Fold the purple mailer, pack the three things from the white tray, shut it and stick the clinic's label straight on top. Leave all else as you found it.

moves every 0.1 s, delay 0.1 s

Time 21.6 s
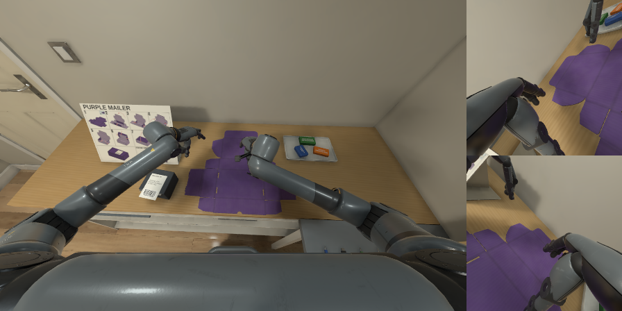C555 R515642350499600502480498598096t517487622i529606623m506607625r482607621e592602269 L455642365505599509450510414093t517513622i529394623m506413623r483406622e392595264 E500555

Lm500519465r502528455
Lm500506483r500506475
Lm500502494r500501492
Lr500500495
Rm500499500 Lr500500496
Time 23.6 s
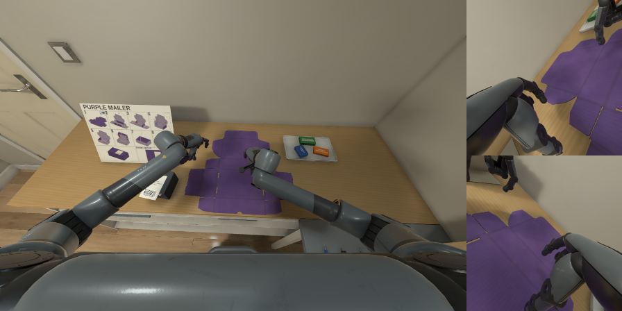C555 R520659347500600502483498598059t517494623i528596625m506543575r487540567e592606262 L460656366505599508448510415044t517498623i527418617m506457575r487460567e398600265 E500555

R504530498e497504495 L510526500t500490492i500501500
R501522500e495504497 L505515500t500491501i499509497m500500498r500499498
R500516500e495504497 L502507499t500499497i500501499m500499500r500499500
R500511499500501500500e497503498 Lt500498498i500502499r500500499
R501511497e499503497 Lt500502495i501496500m500500501r500500501
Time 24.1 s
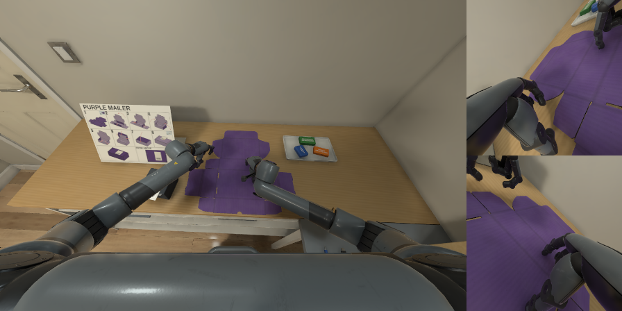C555 R522673346500600502483498599059t516494623i528596625m506543575r487540567e590608260 L464668366506599508446510416025t517483614i526427609m506456574r487459566e404604266 E500555

R502511497t502503501 Lt500501497i500498500
Rt503503501
Rt503504501
hold
Rt504504501i500500501
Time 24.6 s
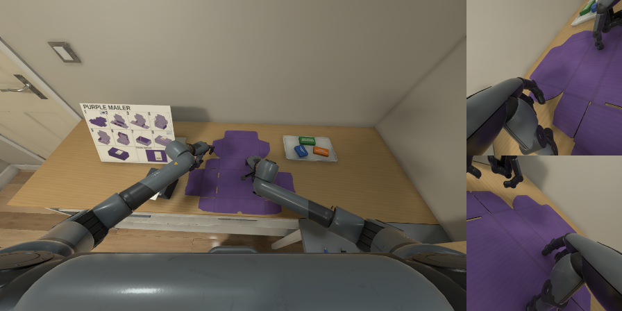C555 R522673347500600501484499599059t515495623i528596624m506543575r487540567e590608261 L464668366506599509446510416028t517484608i527423609m506456575r487459567e405604266 E500555

Rt504504501 L500500502
hold
Rt504505501 L500501502
hold
Rt505505502
hold
